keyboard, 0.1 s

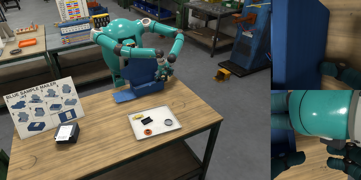R 192 809 1239, 28 95 11, 88 -30 36, 29, tips 0 -23 129, 12 23 130, -12 23 130. L 136 895 1288, -44 89 -12, 82 45 36, 11, tips 0 13 128, 12 -16 131, -12 -15 131. Base. Camera 1739, -4 59 80, 100 7 0

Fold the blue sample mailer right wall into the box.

R> f5 L> x11
